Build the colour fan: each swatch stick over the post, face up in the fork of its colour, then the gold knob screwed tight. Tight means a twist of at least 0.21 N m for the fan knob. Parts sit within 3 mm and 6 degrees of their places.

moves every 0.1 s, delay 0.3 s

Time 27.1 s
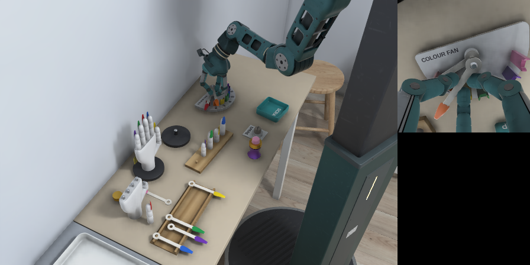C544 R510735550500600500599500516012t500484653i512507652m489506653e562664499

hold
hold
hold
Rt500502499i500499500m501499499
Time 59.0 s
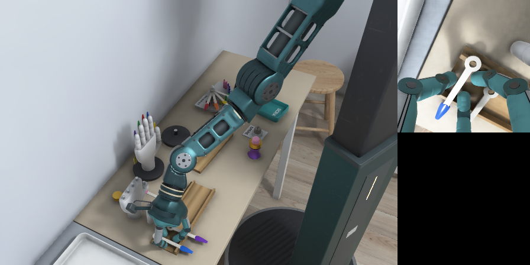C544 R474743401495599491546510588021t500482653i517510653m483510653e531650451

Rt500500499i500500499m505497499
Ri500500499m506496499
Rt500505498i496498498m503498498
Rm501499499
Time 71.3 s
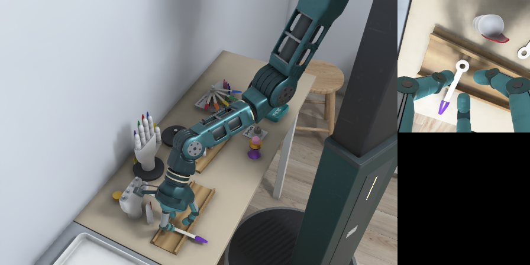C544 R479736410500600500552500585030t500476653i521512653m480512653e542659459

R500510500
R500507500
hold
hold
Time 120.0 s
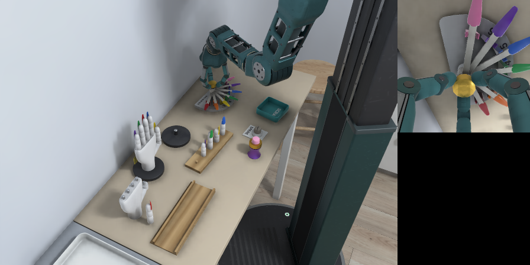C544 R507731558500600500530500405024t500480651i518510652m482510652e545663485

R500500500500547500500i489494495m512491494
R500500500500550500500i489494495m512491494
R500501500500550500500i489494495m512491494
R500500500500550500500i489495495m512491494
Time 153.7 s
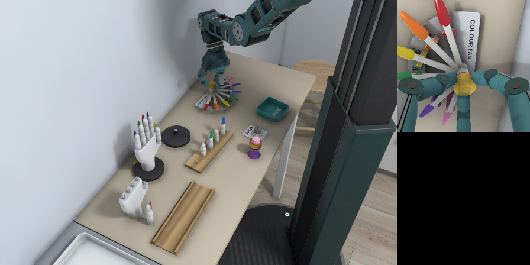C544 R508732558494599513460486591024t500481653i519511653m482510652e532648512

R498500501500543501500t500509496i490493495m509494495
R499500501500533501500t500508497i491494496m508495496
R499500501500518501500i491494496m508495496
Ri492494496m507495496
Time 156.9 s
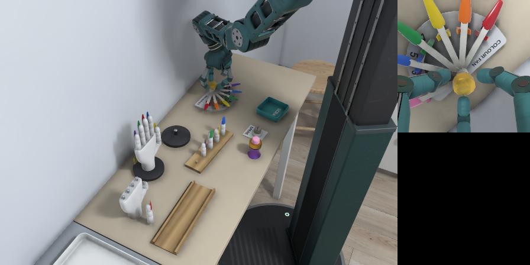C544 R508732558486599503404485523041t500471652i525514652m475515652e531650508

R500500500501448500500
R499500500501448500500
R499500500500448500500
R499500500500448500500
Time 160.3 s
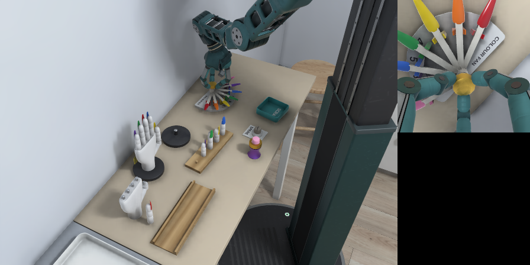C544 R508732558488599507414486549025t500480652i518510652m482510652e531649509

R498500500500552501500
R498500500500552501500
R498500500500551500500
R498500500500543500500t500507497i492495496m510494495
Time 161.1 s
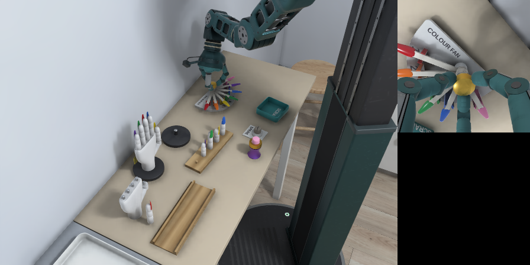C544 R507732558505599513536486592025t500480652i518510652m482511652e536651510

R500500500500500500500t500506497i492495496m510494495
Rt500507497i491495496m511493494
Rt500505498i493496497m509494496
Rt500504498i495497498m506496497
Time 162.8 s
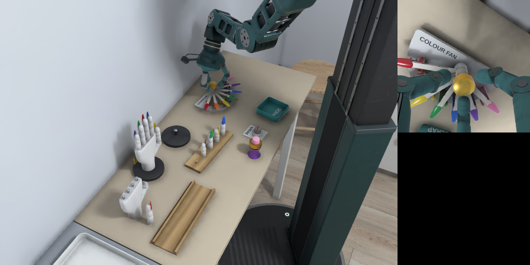C544 R507732558507599512550486585039t500472652i524514652m475514653e537652509

R501500500500452500500
R501500499500448500500
R501499500500447500500
R501499500500446500500
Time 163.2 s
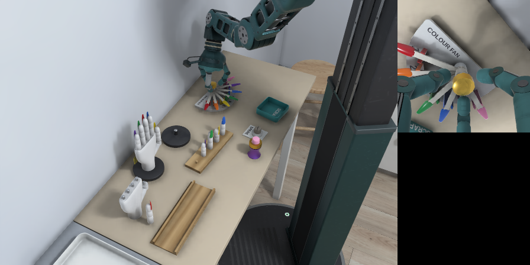C544 R507732558503599514521486597040t500472653i524514652m475514653e535650511

R500499500500446500500
R500500500501447499500
R500500501501447499500
R501500501500447500500
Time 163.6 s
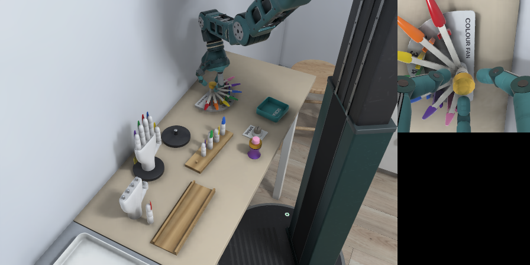C544 R508732558492599512450486585040t500472653i524514652m475514653e532648512

R500500501500446500500
R500500500500446500500
R500500500500447500500
R500500500501447500500
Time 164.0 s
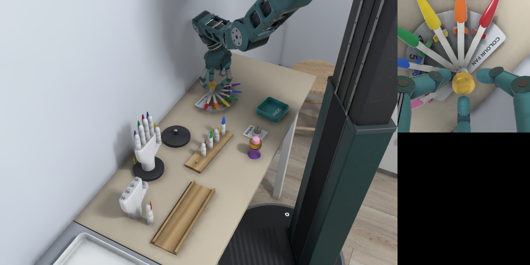C544 R508732559486599504405486528040t500472653i524514652m475514653e531650508

R500500501501447500500
R499500500501447500500
R499500500500447500500
R499500500500446500500
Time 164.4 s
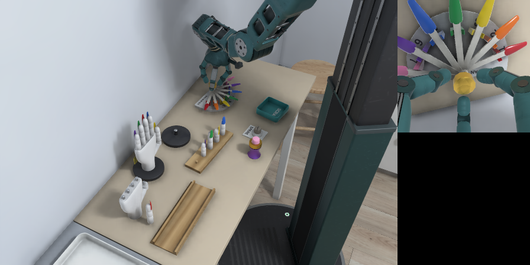C544 R507732559487599493412485455040t500472653i524514652m475514653e534655501

R500500501501448500500
R500500500501457500500
R500500500501468500500t500504500i498499500m503498500
R500500500500482500500t500506500i496498500m505497500
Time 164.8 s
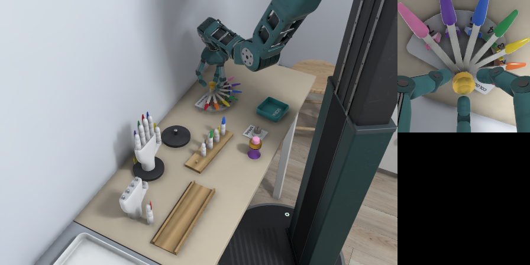C544 R507732559495599486466485407040t500472653i524514652m475514653e538658495

R500500500500493500500t500506500
Rt500506500i496498500m505497500
Rt500506500i496498500m505497500
Rt500506500i496498500m505497500
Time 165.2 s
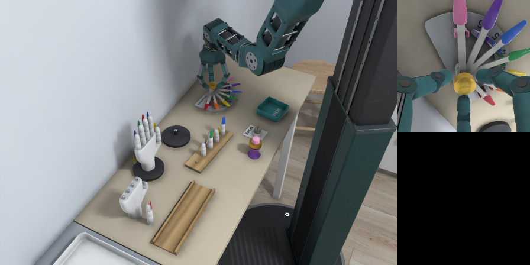C544 R507732559502599486513486402035t500475653i523513652m477513653e540660493

Rt500503498i497498498m503498498
Rt500506496i493496496m508496495
Rt500509495i488493494m512493493
Rt500510496m512493494
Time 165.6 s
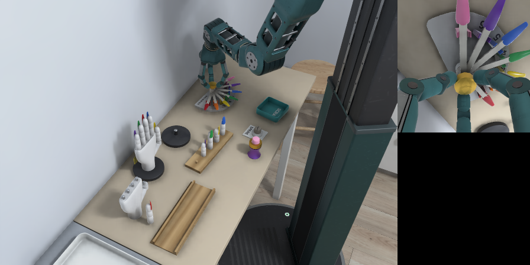C544 R507731559502599486514486402027t500481654i520512653m481511654e540660493

R500499499500502500500
R501499499500512500500
R501500499500525500500t500509496
R501500499499538500500
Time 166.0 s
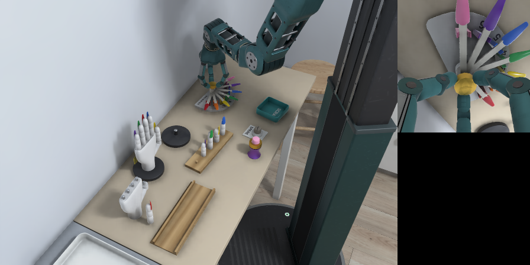C544 R507732559502599486513486402025t500481652i519511652m482510652e540660493

R501500498499548500500
R501500498500553500500
R501499498500554500500
R501499498500554500500
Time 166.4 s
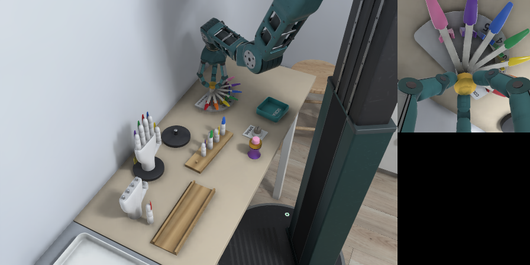C544 R507732559496599486475486404025t500481652i519511652m482510652e539659494

R500500498499554500500
R499500498499554499500
R499499498499553500500
R499499498499554500500
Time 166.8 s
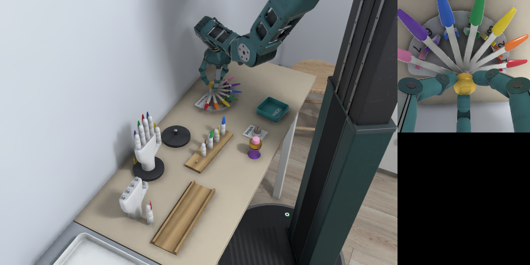C544 R508732559487599493416486448025t500481652i519511652m482510652e535656498

R498500498499554500500
R498500498499554500500
R498499499500553501500
R498499499500554501500
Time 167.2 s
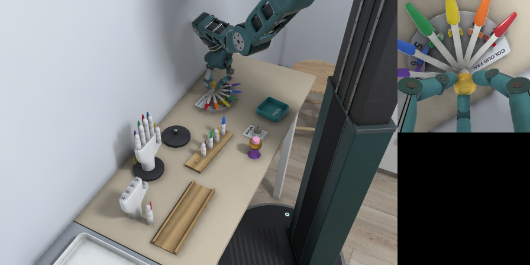C544 R508732558486599503403486519025t500481652i519511652m482510652e531652505

R497499500499554501500
R498500500499554500500
R498500500500553500500
R498499500500553500500i491495496
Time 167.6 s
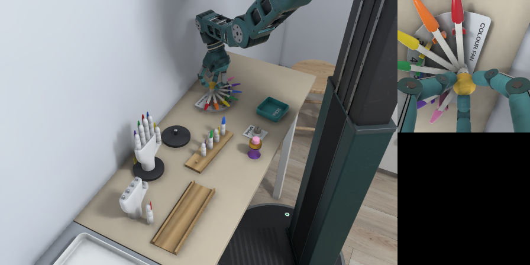C544 R508732558492599512442486580025t500481652i519511652m482510652e531649510

R498499500500552501500
R498500501500544501500
R499500501500534501500
R500500501500519500500
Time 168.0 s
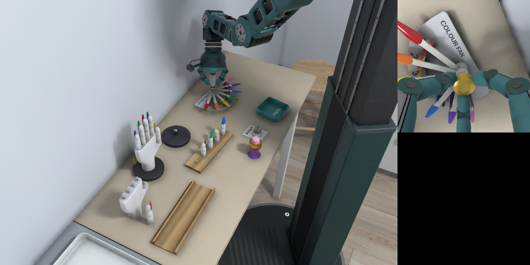C544 R507732558502599514512486598025t500480653i518510652m482511652e534649511

R500500501500508500500
hold
hold
hold
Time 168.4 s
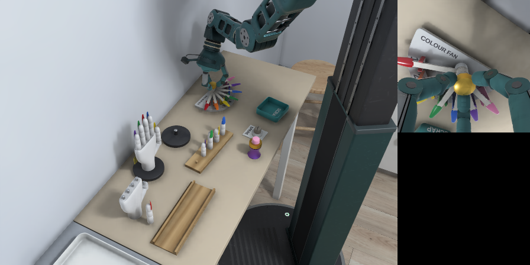C544 R507732558507599512549486586024t500481652i518510652m481511652e537651509

Rm512492494
hold
Ri492495496m511492494
Rt500504499i496498499m505497498
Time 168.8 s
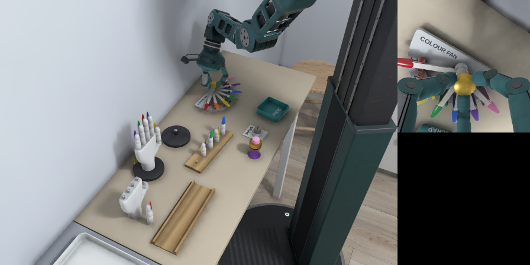C544 R507732558507599512550486585024t500481652i518510652m481511652e537651509

Rt500499500i501500500m499500500
Rt500499500
R500500500t500499500i502501500m499501500
Rt500498500i502501500m498501500
Rt500497500i504502500m497502500
Rt500493499i505503500m495503499
Ri503502500m497502499
Rt500496500m498501500
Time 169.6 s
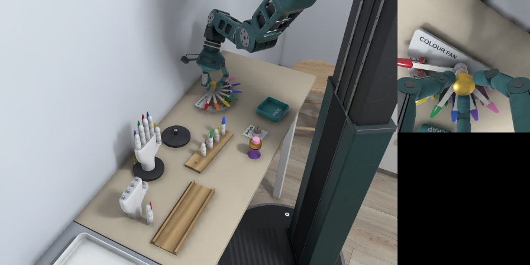C544 R507732558507599512550486585029t500478653i520511652m479512653e537652509

R500500500500499500500
R501500500500491500500
R501500500500479500500i501500501
R501500500500466500500
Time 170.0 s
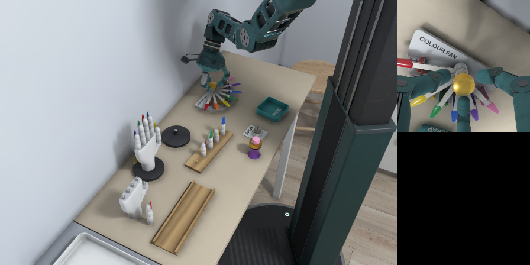C544 R507732558507599512550486585039t500472652i524514652m476514652e537652509

R500500500500457500500
R501500499500452500500
R501499500500450500500
R501500499500450500500
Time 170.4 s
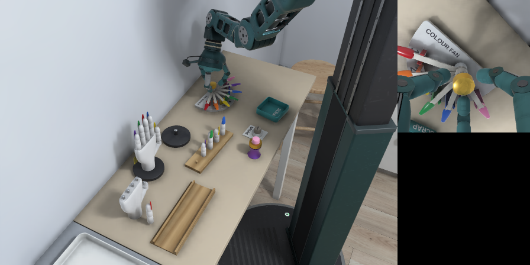C544 R507732558504599514526486595041t500471653i525514653m475514653e535650511

R500500500500450500500
R501500500500450500500
R500500501500450500500
R500500501500450499500
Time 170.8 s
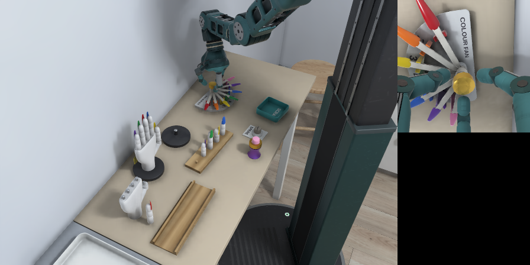C544 R508732558494599513460486590041t500471653i525514653m475514653e532648512

R500500500501450499500
R500500500501450500500
R500500500500450500500
R500500501500450500500
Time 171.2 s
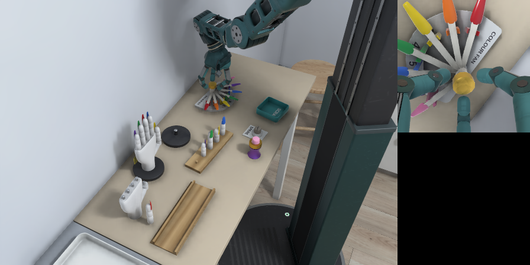C544 R508732558487599506411486543041t500471653i525514653m475514653e530649509

R500500501500450500500
R500500501500450500500
R499500500501450500500
R499500500501451500500
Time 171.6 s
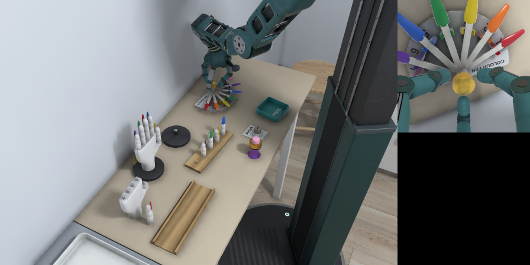C544 R507732559486599496404486474041t500471653i525514653m475514653e532654503

R500500500501451500500
R500500500503450499500
R500500499506450499500
R500500498509456500500
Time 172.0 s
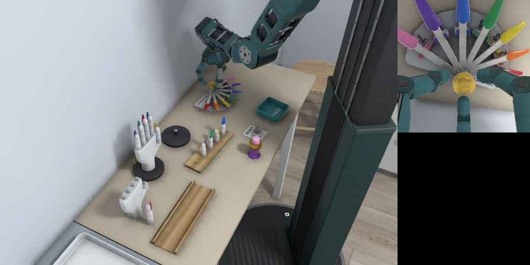C544 R507732559492599488444486418041t500471653i525514653m475514653e536657497

R500500498510465501500t500502500i498499500m501499500
R501500498508478501500t500506500i495497500m505497500
hold
R500500501t500506500i495497500m505497500
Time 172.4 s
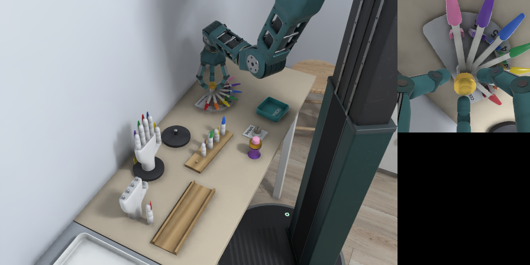C544 R507732559500600493508493401041t500471653i525514653m475514653e542661489

Rt500506500i495497500m505497500
Rt500506500i495497500m505497500
Rt500502499i497498499m502499499
R500500499t500508496i487492493m512493494
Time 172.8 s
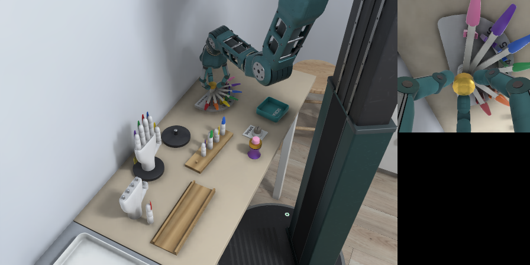C544 R507732558500600500527500404030t500477653i520512653m480512653e545663485

Rt500516491i478487486m521488487
Rt500521489i473485482m527485483
Ri474485483
R500501499t500519490
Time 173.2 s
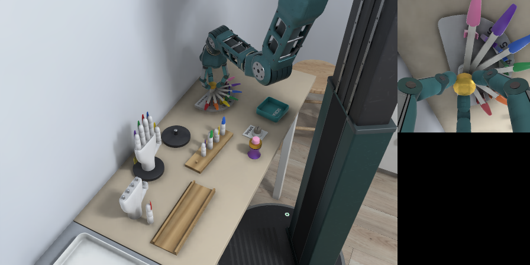C544 R507732559500600500527500404025t500480653i518511653m481511653e544663485

R500503499500501500500
R500504499500509500500
R500504499500520500500
R500503499500528500500
R499503499500531500500
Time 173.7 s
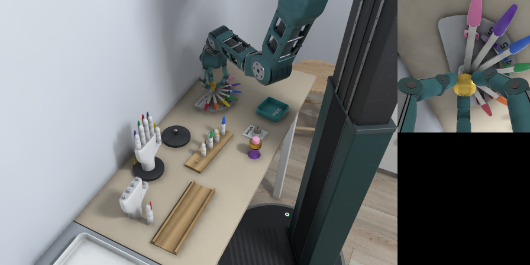C544 R507732559500600500526500403023t500482652i518510652m482511652e544662486

R500503500500531500500i476486485m524486485
R500503501500529500500
R500503500499525499500
R500503500499521499500
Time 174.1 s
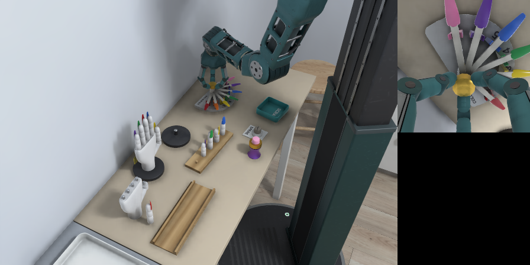C544 R507732558500600500494500400023t500481652i517510652m483510651e542662487

R500503500500514499500
hold
hold
R500502500499512500500
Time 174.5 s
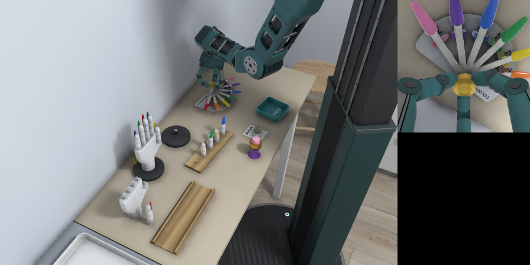C544 R507732559500600500461500408023t500481652i518510652m483510651e538660490

R500502500499523500500
R500503500500527500500
R500502500500524500500
R500502498500515500500
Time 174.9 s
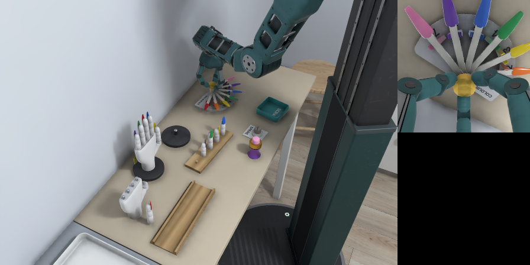C544 R507732558500600500453500412023t500481652i518510652m483510651e537660491

R500501497499507500500i473484483m523487487
hold
Ri472484482m524487486
Rt500518491i471484481m526486484
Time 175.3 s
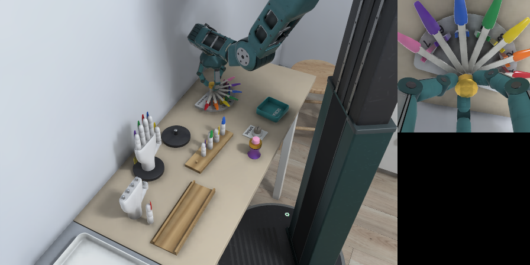C544 R508733559500600500429500429023t500483651i519511653m483510651e533657495

R499502499500502500500t500519490i470483480m528485482
R499503499500504500500t500520490m528485482
R499502499500512500500m528485482
R499502499500520500500
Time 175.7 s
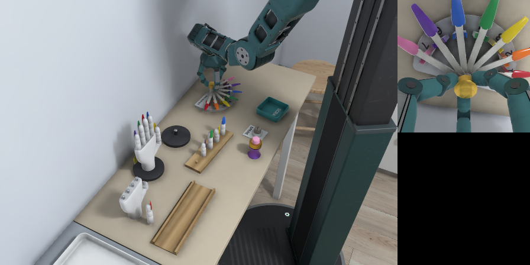C544 R508733559500600500428500430022t500483651i518510652m483510652e533657496

R498502499500524500500i471484480m528485482
R498502500499523500500m528485482
R498502500499516500500m529485482
Rt500520489i471484481m529485482
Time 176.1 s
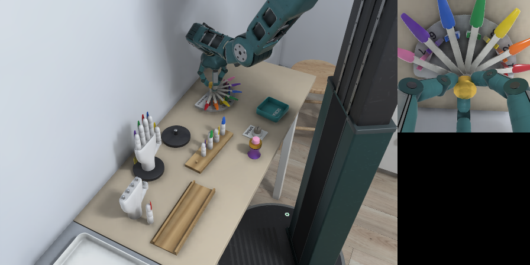C544 R508733558500600500417500444022t500483651i517510652m482510652e531656498

Ri471484481m529485482
Ri471485481m529485482
Ri471485481m529485482
Ri471485481m529485482
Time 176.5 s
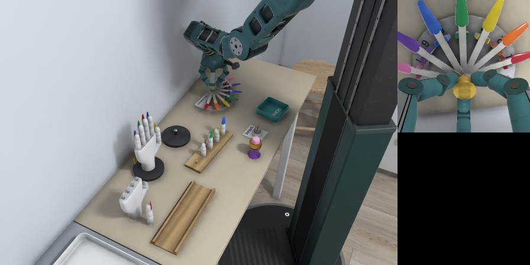C544 R508733558500600500409500459022t500483651i517510652m482510652e529653502

Rt500514493i479489488m521489489
R498501501t500504498i493496497m507497497
R498500501t500499500i501500500m499500500
Rt500499500
R499499500t500499500i501501500m499501500
R499492500t500498500i501501500m498501500
R500484499t500493500i505503500m494503500
R504474495t500489500i508505500m492504500
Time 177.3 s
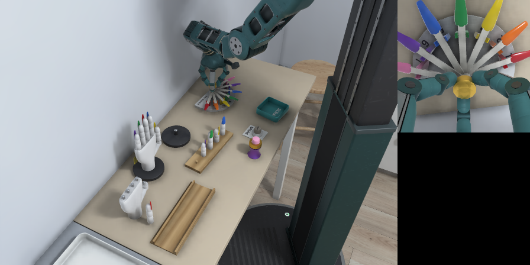C544 R508733558500600500408500460026t500480652i519511652m481511652e529653502

R509469489t500490500i506504500m495503500
R514466481t500495500
R519467476
R519471475
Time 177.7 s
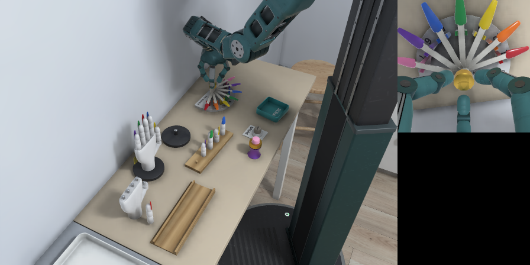C544 R508727558500600500408500460038t500474652i523513652m476514652e531655499

R516477479
R512483484
R508489489
R504495495
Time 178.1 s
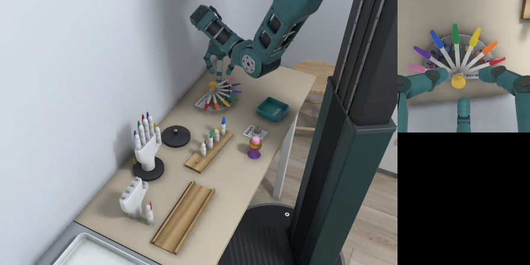C544 R514714549499600500408499460046t500468652i527516653m474515652e538660490

hold
R500500500
hold
hold
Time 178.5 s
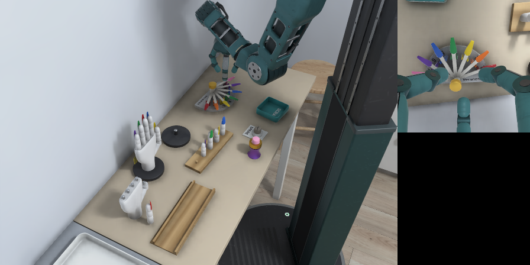C544 R518709544499600500408499460046t500468652i527516653m474515652e541662485

hold
hold
hold
hold
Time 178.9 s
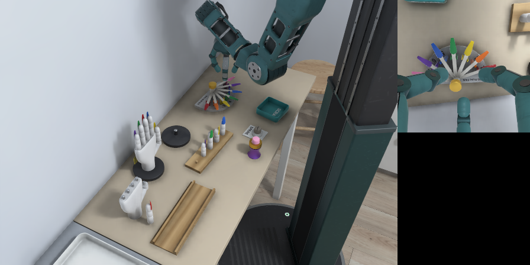C544 R518709544500600500408500460046t500468652i527516653m474515652e541662486

hold
hold
hold
hold
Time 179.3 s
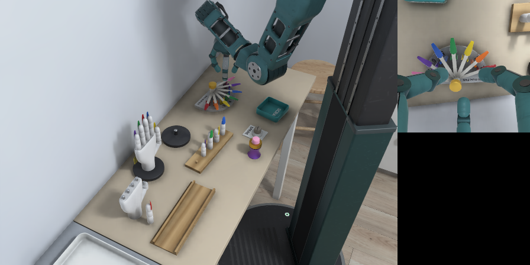C544 R518709544500600500408500460046t500468652i527516653m474515652e541662486

done
